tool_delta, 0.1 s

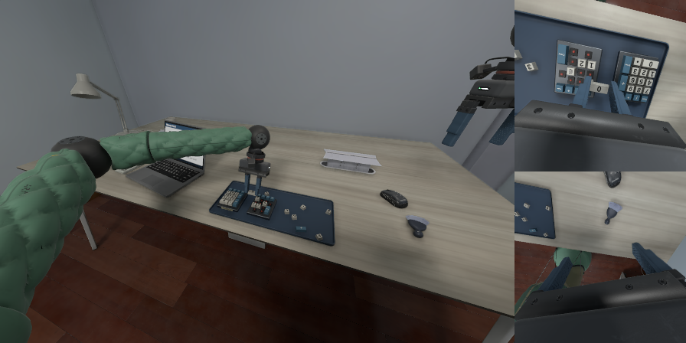R 499 146 373, 0 100 0, 100 0 6, 110. L -22 420 536, -11 96 -26, -92 -1 38, 32. Camera 1239, 0 53 85, 100 0 0

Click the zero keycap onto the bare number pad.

R500500501 L539476515501501497468
